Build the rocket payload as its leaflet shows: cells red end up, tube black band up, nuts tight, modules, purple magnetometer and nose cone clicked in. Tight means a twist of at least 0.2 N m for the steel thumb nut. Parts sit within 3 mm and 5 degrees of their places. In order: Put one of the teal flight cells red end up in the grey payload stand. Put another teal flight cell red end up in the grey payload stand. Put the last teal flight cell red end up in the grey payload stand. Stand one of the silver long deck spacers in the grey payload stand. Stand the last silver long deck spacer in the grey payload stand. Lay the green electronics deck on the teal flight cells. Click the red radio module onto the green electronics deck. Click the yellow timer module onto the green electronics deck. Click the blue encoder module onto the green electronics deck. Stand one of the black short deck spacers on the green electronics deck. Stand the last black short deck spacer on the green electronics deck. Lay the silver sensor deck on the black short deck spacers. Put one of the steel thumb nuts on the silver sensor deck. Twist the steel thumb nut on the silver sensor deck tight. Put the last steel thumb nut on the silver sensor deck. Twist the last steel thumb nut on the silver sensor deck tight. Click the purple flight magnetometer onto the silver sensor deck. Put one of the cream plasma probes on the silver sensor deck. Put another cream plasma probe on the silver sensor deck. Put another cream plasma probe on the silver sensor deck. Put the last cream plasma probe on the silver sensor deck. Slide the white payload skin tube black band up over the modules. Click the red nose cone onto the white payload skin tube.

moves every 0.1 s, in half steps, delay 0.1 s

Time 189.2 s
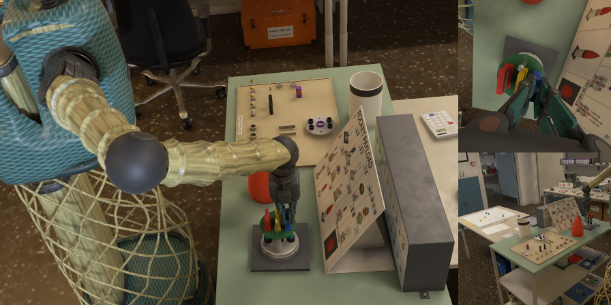C541 R506796516500600500600500494009e439670443

R500496500e493506495
hold
hold
hold
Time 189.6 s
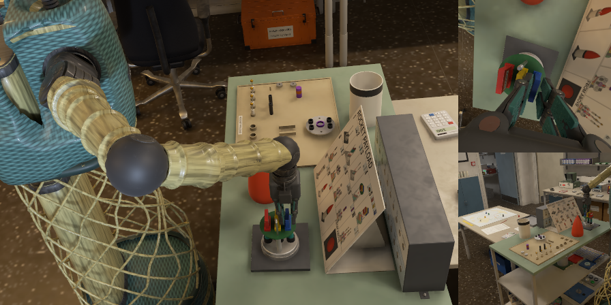C541 R506795516500600500600500494018e438670443

hold
hold
hold
R498484501
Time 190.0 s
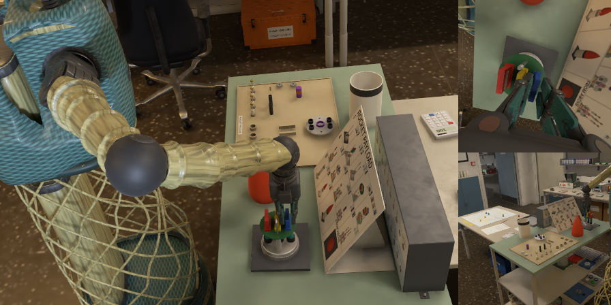C541 R506795516500600500600500494018e438670443

R500466503
R500442503
R498426504e468488485
R498430517499502498500e479482493
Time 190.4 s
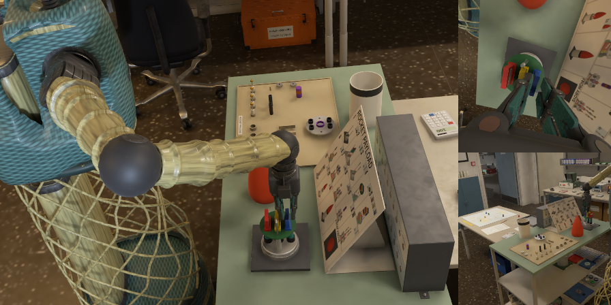C541 R506786516500600500600500494018e433668440

R500444536498506501500e505472509
R501460568498512501500e540462535
R499472595498514501500e563454554
R497482609500516500500
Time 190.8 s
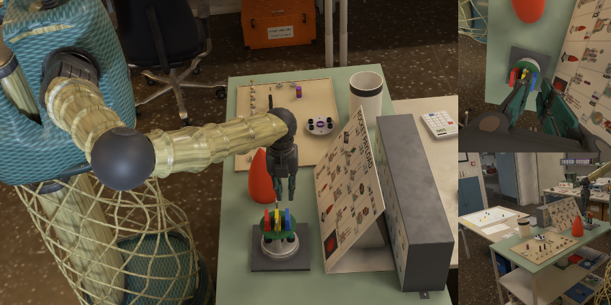C541 R506775526500600500599500488018e439660446

R497488612500518500500
R497494612500518500500e577460582
R498498614502518499500e574470584
R498502614503520500500e572476588
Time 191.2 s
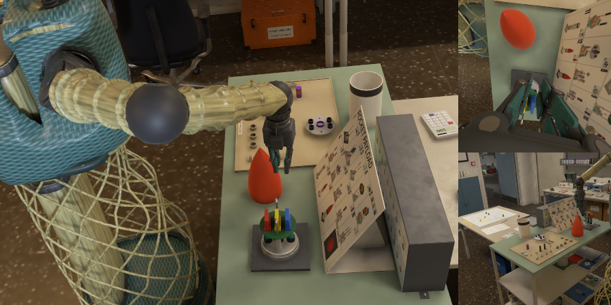C541 R505773550500600499597500475018e456651465

R498502614503520500500e570478592
R497506612502520499500e567482595
R497508612502522499500e564486600
R498510614502522499500e559490601
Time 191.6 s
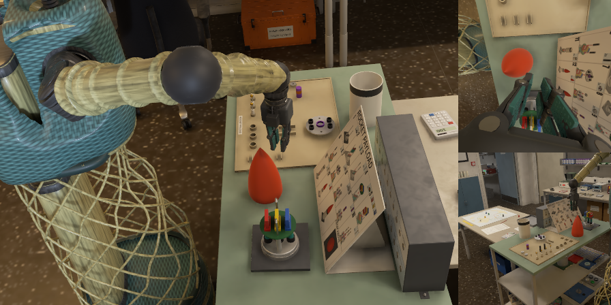C541 R505774574500600499592500461018e472646486

R500510612502522499500e554496603
R498514611502522499500e550500606
R498514611503522500500e546502606
R498516611502520499500e542506607
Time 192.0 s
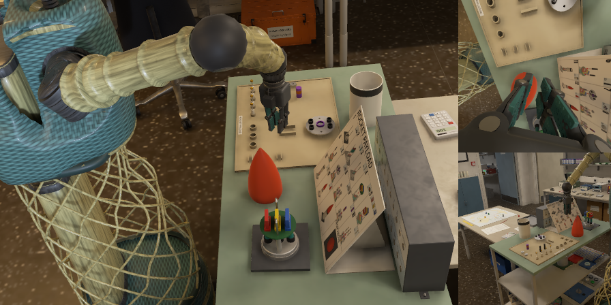C541 R504777598500600499584500446018e483646509

R498518611502520499500e536510607
R498520611502522499500e532514608
R498522611502522499500e529518607
R498524611502520499500e525522605
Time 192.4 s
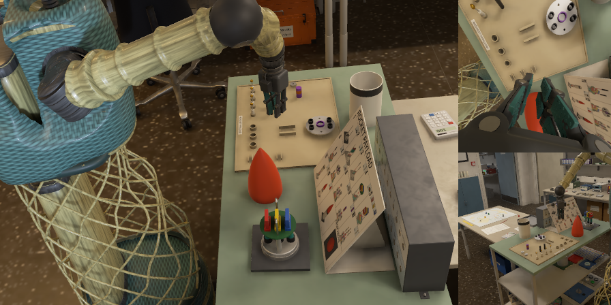C541 R504781622500600499575499434018e490648533

R499526608502520499500e519524605
R499530608502520499500e515528603
R498534606502520499500e512534603
R499538605502520499500e508536603
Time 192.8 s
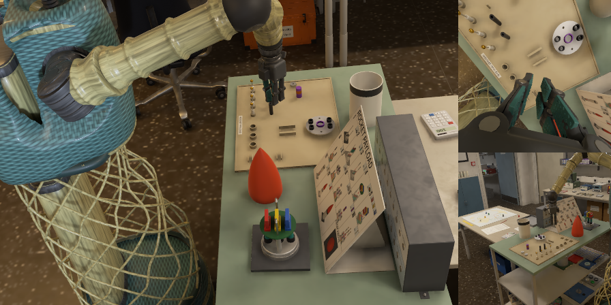C541 R503787646500600499564500423018e494655556

R501542604502518499500e505542600
R500548600502518499500e503550597
R499556592502516499500e500554590
R500560574502514499500e498556578
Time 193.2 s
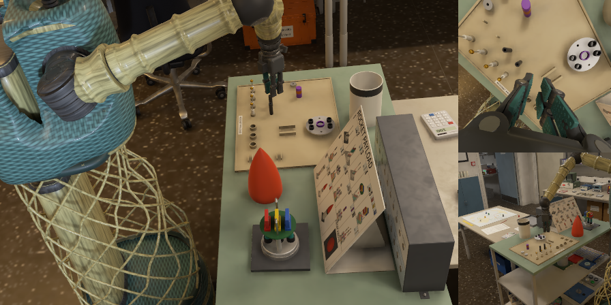C541 R503797668499600499553500415018e495665577

R501558553502512499500e498548558
R502546529502508499500e499536537
R500530510502504499500e499520518
R501518502502502499500e501512507
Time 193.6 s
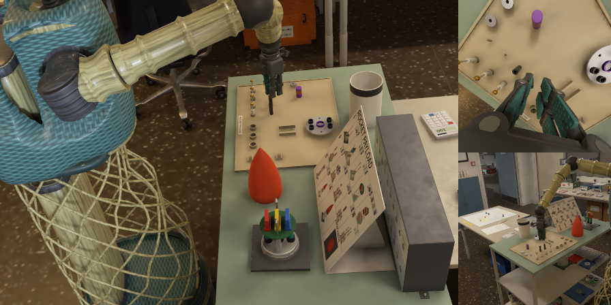C541 R503808678499600499546500411018e494673586

R500510500e501508502
hold
hold
hold
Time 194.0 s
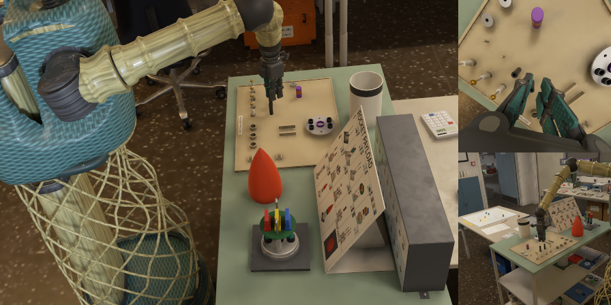C541 R503810678500600500546500411018e494674586

hold
hold
R502500499
hold
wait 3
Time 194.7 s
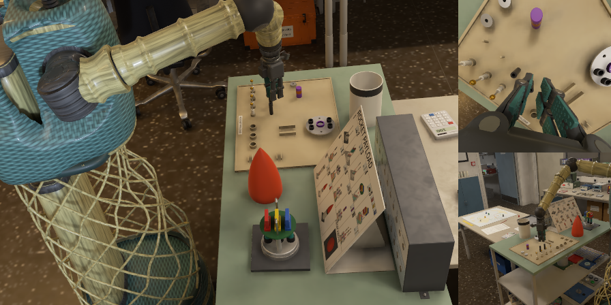C541 R503810678500600500546500411018e494674586

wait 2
R496510501500502500512
R491522502
R491538502
R497544500
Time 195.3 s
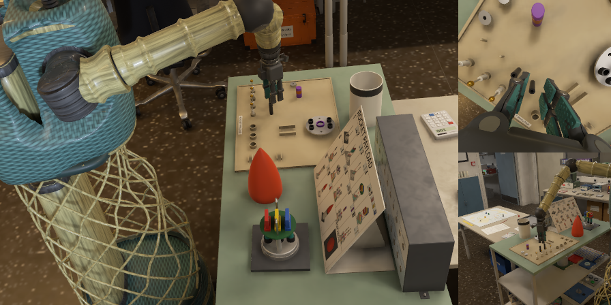C541 R502815678500600500545500411030e494677588

R499538498e502526509
R500524500e502520503
R497514500e501512502
R497508500e500506503
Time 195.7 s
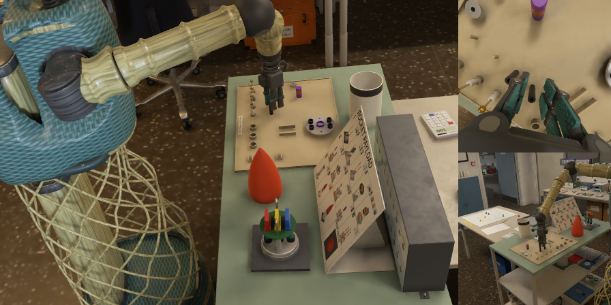C541 R502821678500600500545500411030e495681589

Re500502503
hold
hold
hold
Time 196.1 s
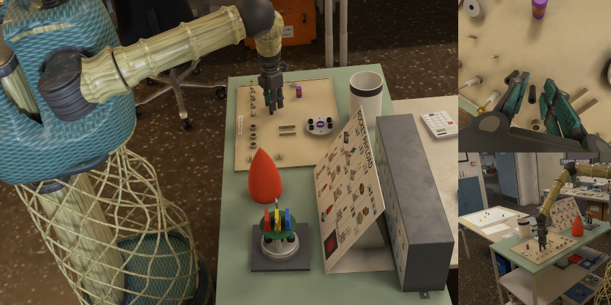C541 R501821678500600500545500411030e495682590

hold
hold
hold
R500500500500500500470
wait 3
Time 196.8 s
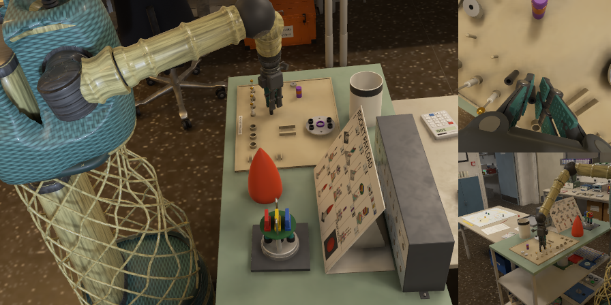C541 R501821678500600500545500411012e495682590

hold
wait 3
R500484500
R500466500
R499442498500498500500e498458484
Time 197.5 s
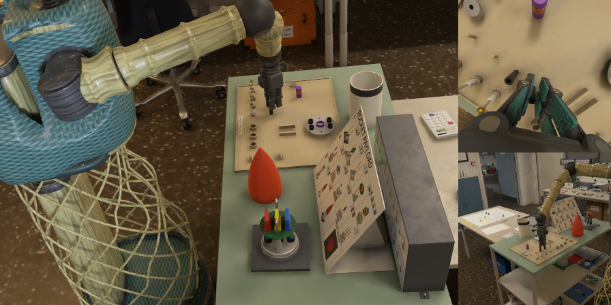C541 R502819678500600500545500411012e494679589

R498422491500494500500e499448470
R500414467500490500500e500436449
R500416442498486501500e501434430
R498424423498484501500e501438415
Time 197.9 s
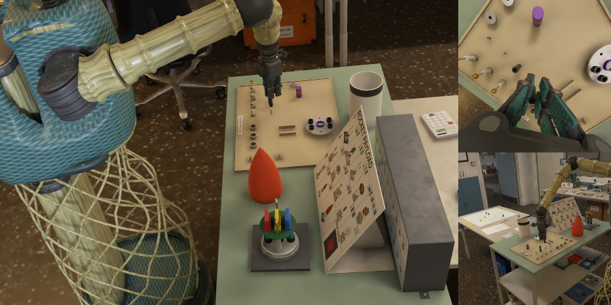C541 R501803673501600500550500413012e494665579

R500434413498482501500e501444408
R500444406498480501500e498450404
R498450404500480503500e494454403
R497454400500480503500e490460401
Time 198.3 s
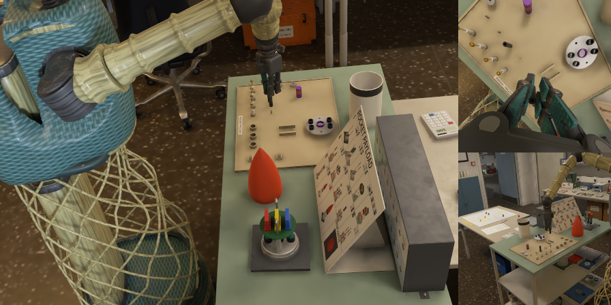C541 R501789654501600500561500421012e493654559

R499458399498480501500e488466397
R498462397498480501500e484470396
R498464397498478501500e480472394
R499466396498478501500e476476392
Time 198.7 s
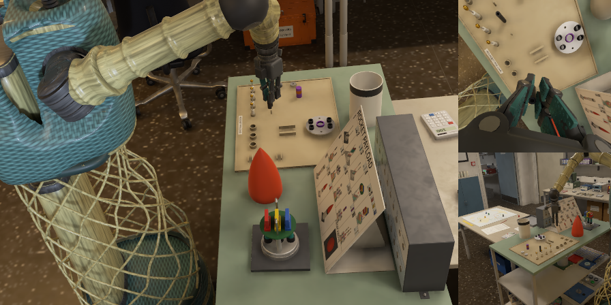C541 R501780633500600500573500431012e490646536

R499468396498478501500e473482391
R499470396498478501500e467484391
R498472394498478501500e462488390
R498474394498478501500e457492391
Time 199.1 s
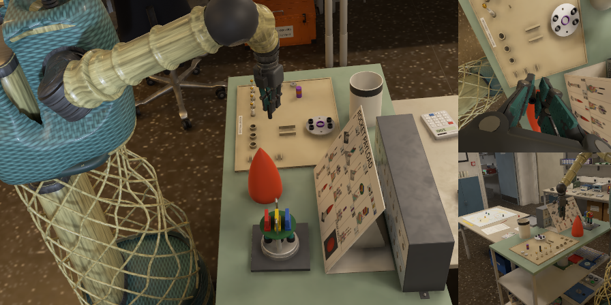C541 R501773610500600500583500444012e482643512

R498476394498478501500e453496392
R497478393498478501500e448500393
R498480392498478501500e443506392
R498484392498478501500e440510395
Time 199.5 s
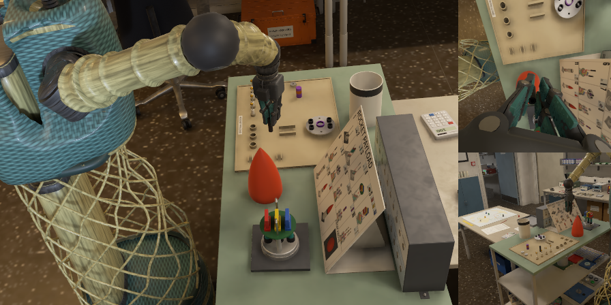C541 R500768587500600501591500459012e471643488

R498486392498478501500e435516396
R500488393497480500500e432518401
R498492392497480500500e427528402
R498496392498480501500e424536404
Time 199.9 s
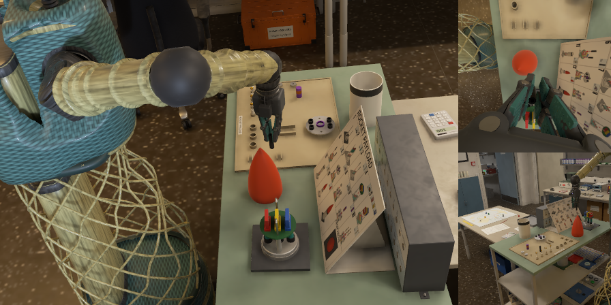C541 R500765564500600500596500473012e456648465

R498500392498482501500e421538410
R498510392497482500500e423544418
R499520396497482500500e428550425
R500534416498486501500
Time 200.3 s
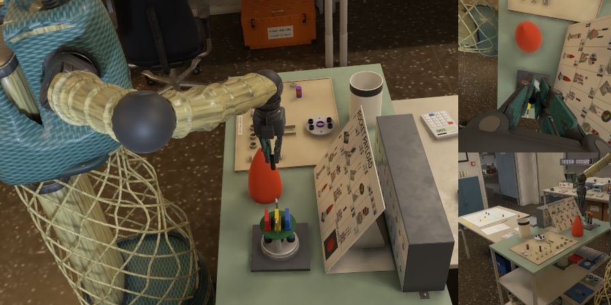C541 R499766540500600500599500487012e438658447

R500544439498490501500
R501540469497492500500
R500528490
R498516501
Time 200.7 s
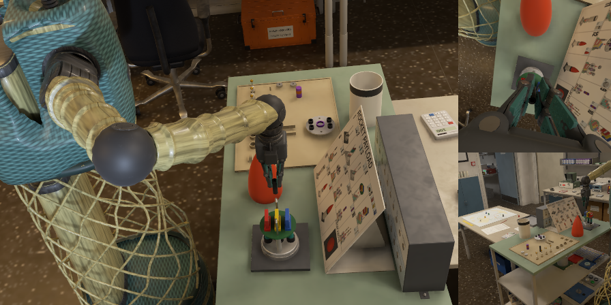C541 R500774529500600500600500495012e435663443

R498508501
R500504500
hold
hold
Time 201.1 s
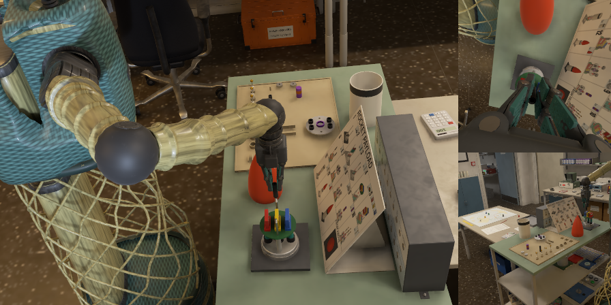C541 R499776529500600500600500495012e436663443

hold
hold
hold
R498498501
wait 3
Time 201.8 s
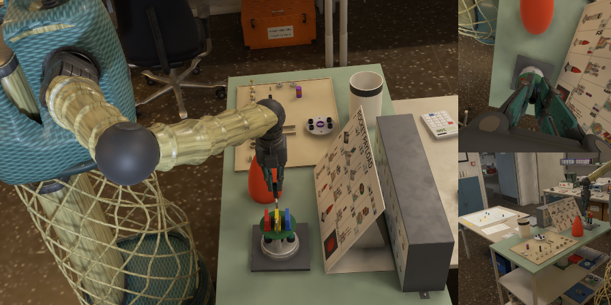C541 R499776529500600500600500495012e436663443

R500500503
hold
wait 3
R498502501500498500500
R498504501
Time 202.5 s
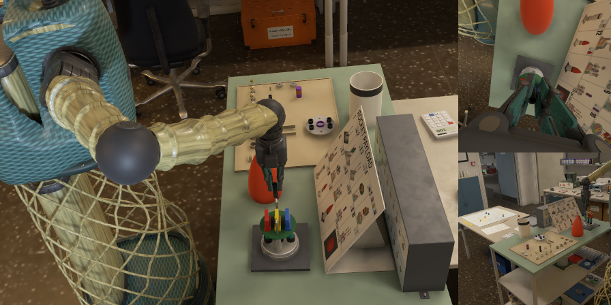C541 R499776529500600500600500495012e436663443

R498508501
R500510500
R500510500
R500510503e503512498
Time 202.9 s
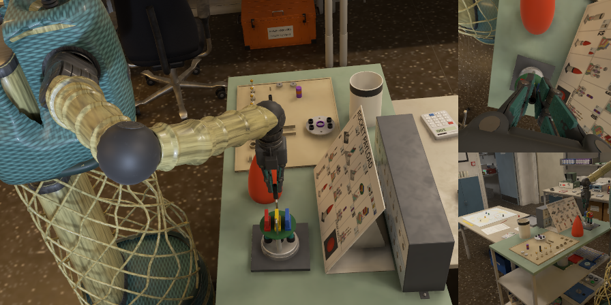C541 R499778529500600500600500496012e437663444

R500510503e503512498
R500508500e503506500
Re500500500
hold
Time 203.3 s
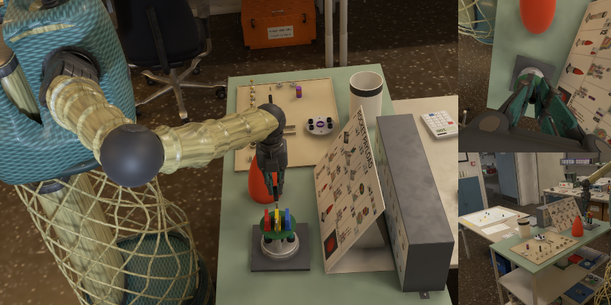C541 R499780529500600500600500496012e437665444

hold
R500514503
R500532503
R498552501
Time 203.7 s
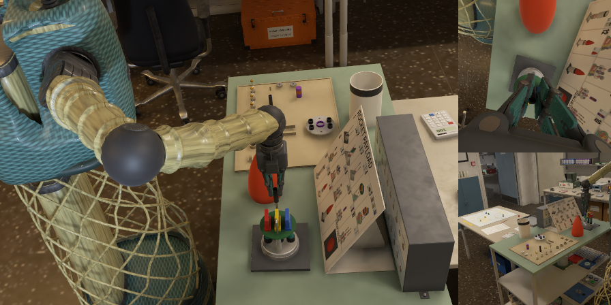C541 R499783529500600500600500496012e439665445

R500560500
R498550501
R498532501e510516503
R498518501e503514498
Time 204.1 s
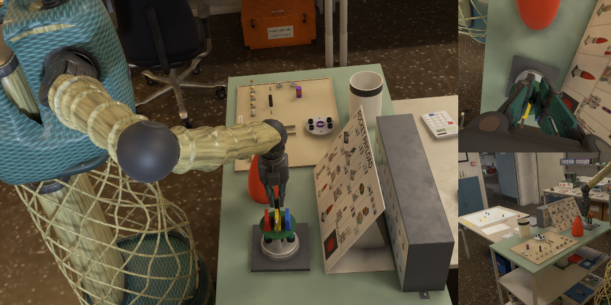C541 R499794529500600499600500496012e444668447

R500508500e502506499
R500502500
hold
hold
